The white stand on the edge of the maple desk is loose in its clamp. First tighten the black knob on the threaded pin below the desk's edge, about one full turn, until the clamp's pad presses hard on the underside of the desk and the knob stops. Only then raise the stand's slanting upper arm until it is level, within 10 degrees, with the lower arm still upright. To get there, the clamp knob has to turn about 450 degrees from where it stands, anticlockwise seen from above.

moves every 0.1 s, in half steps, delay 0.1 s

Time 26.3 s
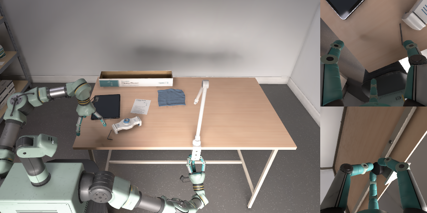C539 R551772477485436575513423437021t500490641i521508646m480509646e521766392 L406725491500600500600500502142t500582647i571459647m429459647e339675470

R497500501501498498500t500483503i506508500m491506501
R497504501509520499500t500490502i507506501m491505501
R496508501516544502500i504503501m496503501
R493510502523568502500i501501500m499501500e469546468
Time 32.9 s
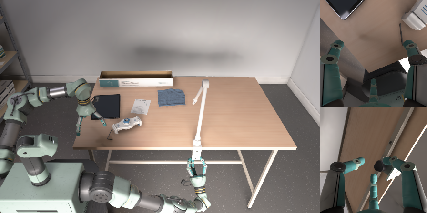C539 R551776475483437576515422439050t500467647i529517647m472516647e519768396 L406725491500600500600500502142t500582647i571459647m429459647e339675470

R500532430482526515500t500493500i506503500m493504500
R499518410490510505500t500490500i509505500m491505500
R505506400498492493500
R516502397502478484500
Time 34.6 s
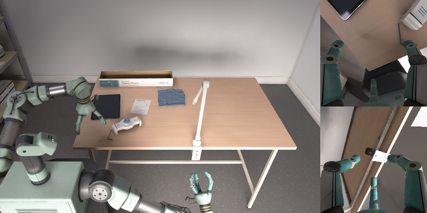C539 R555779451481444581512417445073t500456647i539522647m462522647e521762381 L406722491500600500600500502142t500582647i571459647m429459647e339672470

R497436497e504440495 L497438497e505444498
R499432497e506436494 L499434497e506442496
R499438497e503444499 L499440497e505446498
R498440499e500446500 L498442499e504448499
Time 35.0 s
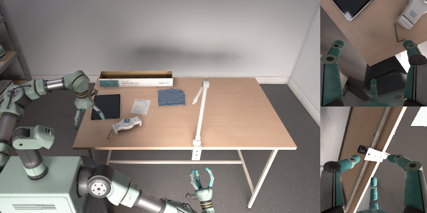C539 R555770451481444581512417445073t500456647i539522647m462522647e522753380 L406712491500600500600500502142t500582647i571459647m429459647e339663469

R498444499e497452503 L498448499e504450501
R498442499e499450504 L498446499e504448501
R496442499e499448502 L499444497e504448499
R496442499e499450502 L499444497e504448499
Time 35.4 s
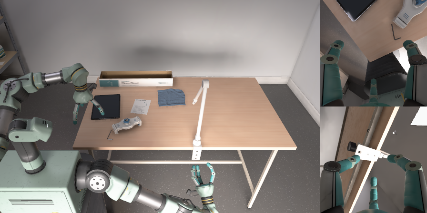C539 R555761451481444581512417445073t500456647i539522647m462522647e522743380 L406703491500600500600500502142t500582647i571459647m429459647e339655469

R496444499e499452504 L499446497e504450501
R499446497e496454505 L497448497e504450501
R499446497e498454506 L497448497e504450501
R499446497e499452504 L496446499e504450501
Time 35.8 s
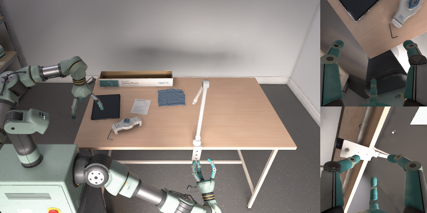C539 R555752451481444581512417445073t500456647i539522647m462522647e522735380 L406695491500600500600500502142t500582647i571459647m429459647e339646469

R496444499e499452504 L498446499e504450501
R496444499e496452505 L498446499e504450501
R496442499e497448503 L499444497e504448501
R498442499e498450506 L499446497e504448501
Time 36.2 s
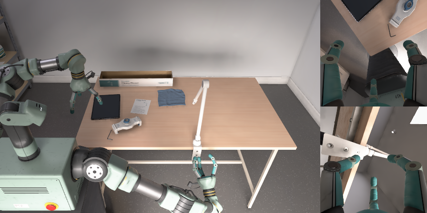C539 R555744451481444581512417445073t500456647i539522647m462522647e522726380 L406686491500600500600500502142t500582647i571459647m429459647e339637469

R499440497e499448502 L499442497e504446499
R499442497e499450504 L499444497e504448499
R497446497e497452503 L497446497e504450501
R496446499e499452504 L497448497e504450501
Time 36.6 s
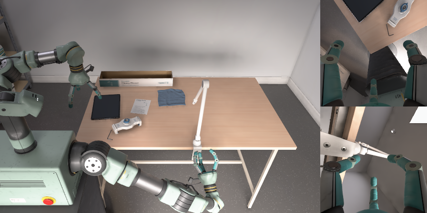C539 R555735451481444581512417445073t500456647i539522647m462522647e522717380 L406677491500600500600500502142t500582647i571459647m429459647e339628469

R496448499e496454505 L497450497e504452501
R498446499e498454506 L499448497e504450501
R499446497e496454505 L499448497e504452501
R499444497e499452504 L499446497e504450501
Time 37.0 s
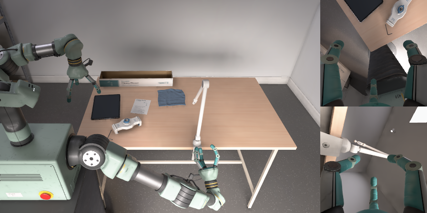C539 R555726451481444581512417445073t500456647i539522647m462522647e522709380 L406669491500600500600500502142t500582647i571459647m429459647e339620469

R497444497e499450502 L497446497e504450499
R496446499e499452502 L497448497e504450499
R496448499e497456503 L496450499e504454501
R496446499500500500500e496456505 L498450499e506454502
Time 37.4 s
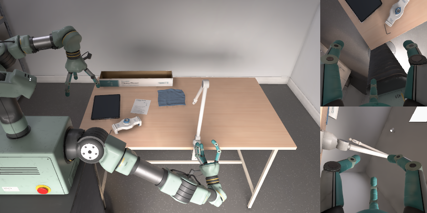C539 R555718451481444581512417445073t500456647i539522647m462522647e522700380 L406660491500600500600500502142t500582647i571459647m429459647e339612469

R497448497e495458509 L498450499e505452504
R497454497e490464516 L499456497e502454505
R497464497e490474516 L497464497e503464503
R496474499e493482512 L497476497e503476503
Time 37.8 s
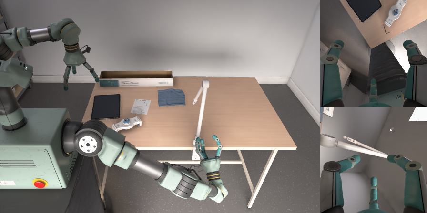C539 R555710451481444581512417445073t500456647i539522647m462522647e521693380 L406653491500600500600500502142t500582647i571459647m429459647e339604469

Re498492506
R498490499
hold
hold
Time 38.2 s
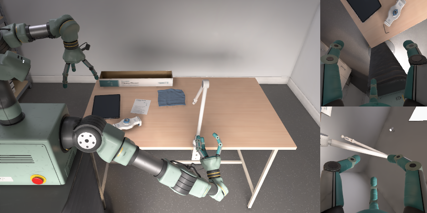C539 R555708451481444581513417445073t500456647i539522647m462522647e521690381 L406650491500600500600500502142t500582647i571459647m429459647e339601470

hold
hold
R479488511506500517500
R461482526512498536500
R441474540520498556500
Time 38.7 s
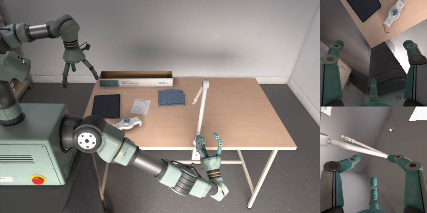C539 R554707451482443580514418445073t500456647i539522647m462522647e521690381 L406650491500600500600500502142t500582647i571459647m429459647e339601470

R430470547522498568500
R422470550523498572500
R419470552524498575500
R422468550524498575500e488520504
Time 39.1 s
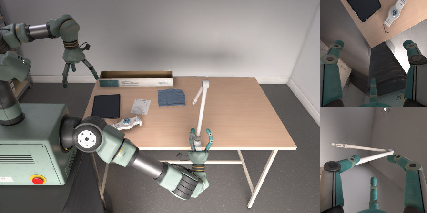C539 R545703459504432573541434436073t500456647i539522647m461522647e521689376 L406650491500600500600500502142t500582647i571459647m429459647e339601470

R426468550525498577500 L499496497
R438468554523498577500
R452468561523496577500
R474466576524496575500
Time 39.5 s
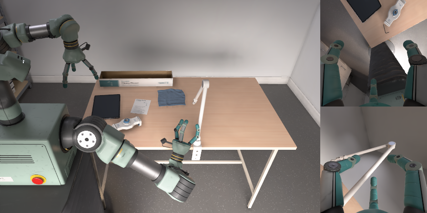C539 R534698467535431563563468430073t500456647i539522647m461522647e518693376 L406650491500600500600500502142t500582647i571459647m429459647e339600470

R494462592526496575500
R520460607526498575500
R539458614526496575500
R554458609526496573500
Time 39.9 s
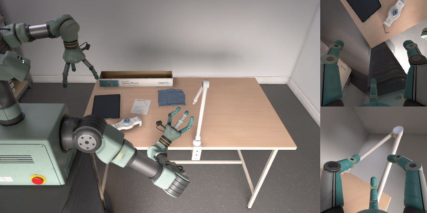C539 R533694481562443555570508429073t500456647i539522647m461522647e515699387 L406650491500600500600500502142t500582647i571459647m429459647e339600470

R562458597525494571500
R575456581518496551500
R586456568
R593454560e525450554
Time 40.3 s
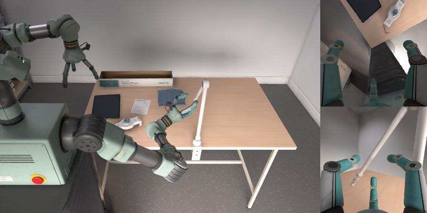C539 R543688499579464550561544434073t500456647i539522647m461522647e515698402 L406650491500600500600500502142t500582647i571459647m429459647e339600470

R594454558e521452552
R586454557
R575456551
R550468533
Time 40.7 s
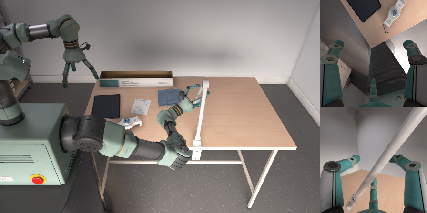C539 R558681510580467550560547435073t500456647i539522647m461522647e518690411 L406650491500600500600500502142t500582647i571459647m429459647e339600470

R527480514
R508492501
R501494496500500500500
hold
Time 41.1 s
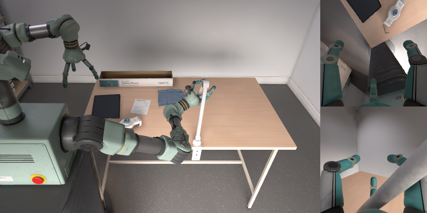C539 R564678514580467550560547435073t500456647i539522647m461522647e518688415 L406650491500600500600500502142t500582647i571459647m429459647e339600470

hold
R506474519513500500500
R512452538525500501500
R510432548538500501500
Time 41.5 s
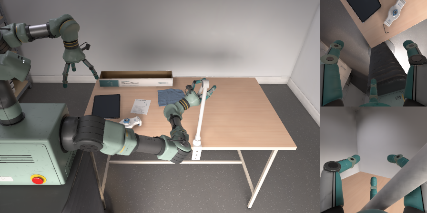C539 R565676516580466549559549436073t500456647i539522647m461522647e518688415 L406650491500600500600500502142t500582647i571459647m429459647e339600470

R503424546544500501500
R498414540551502501500
R496406535555502501500
R496400528559502502500
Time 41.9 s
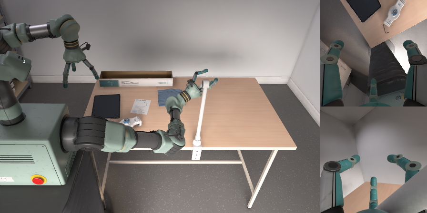C539 R566666522580456540560563450073t500456647i539522647m461522647e513689426 L406650491500600500600500502142t500582647i571459647m429459647e339600470

R496394522563502504500
R497394514563502504500
R495394507562502506500m499500499
R496398499558502504500
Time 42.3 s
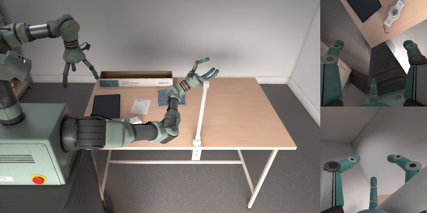C539 R566652525580446524560576473073t500456647i539522647m461523647e507686440 L406650491500600500600500502142t500582647i571459647m429459647e339600470

R496402492556502505500
R496408488552502504500i500501500
R495418485547502504500
R495438485
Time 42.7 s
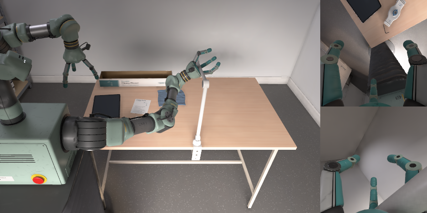C539 R566639524581442509559581495074t500456647i539523647m461523646e502679449 L406650491500600500600500502142t500582647i571459647m429459647e339600470

hold
R496476494511502504500m500499501
Re491476520
hold
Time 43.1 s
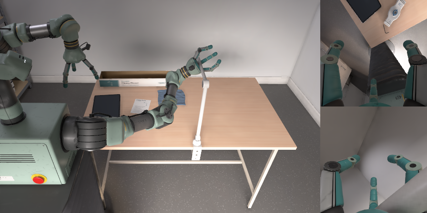C539 R566635523581441504559581502074t500456647i539523647m461523646e501676452 L406650491500600500600500502142t500582647i571459647m429459647e339600470

hold
hold
Ri500499500
R491492497504502506500
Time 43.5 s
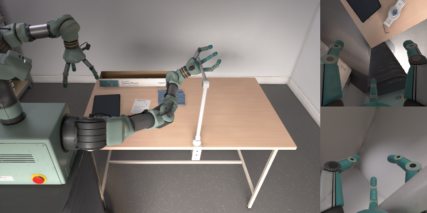C539 R566635523581441504559581503074t500456647i539523647m461522647e501675452 L406650491500600500600500502142t500582647i571459647m429459647e339600470

R484510496501502504500
R469532497499502504500
R448554498499502504500
R427570497
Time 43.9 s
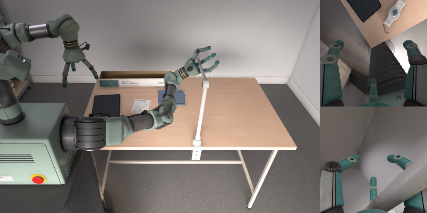C539 R563637523581442504558581502074t500456647i539522647m461522647e501676452 L406650491500600500600500502142t500582647i571459647m429459647e339600470

R408578494
R396578492 L499498497
R390576492m500501500
R393570491
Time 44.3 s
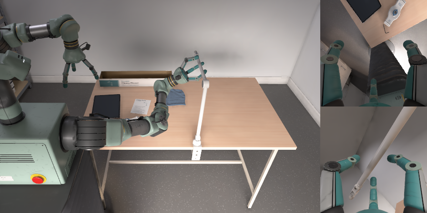C539 R549651523582443504557582501074t500456647i539522647m461522647e495686450 L406650491500600500600500502142t500582647i571459647m429459647e339600470

R405562493
R428544493
R459524496
R482506496
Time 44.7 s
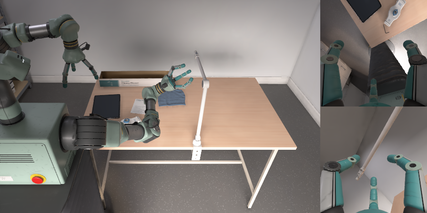C539 R534661522582443504557582501074t500456647i539522647m461523647e487696449 L406650491500600500600500502142t500582647i571459647m429459647e339600470

hold
hold
hold
hold
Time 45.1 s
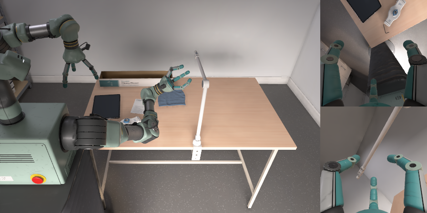C539 R533662522582443503557582501074t500456647i539522647m461523647e486696449 L406650491500600500600500502142t500582647i571459647m429459647e339600470

hold
hold
hold
hold
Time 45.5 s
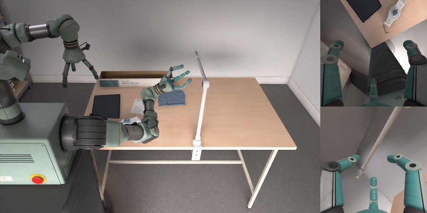C539 R533662522582443503557582501074t500456647i539522647m461523647e486696449 L406650491500600500600500502142t500582647i571459647m429459647e339600470

hold
hold
hold
hold
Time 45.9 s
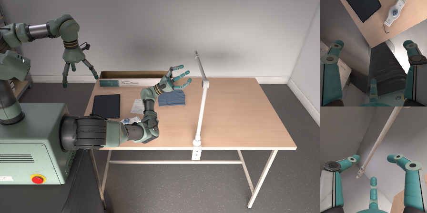C539 R533662522582443503557582501074t500456647i539522647m461523647e486696449 L406650491500600500600500502142t500582647i571459647m429459647e339600470

done
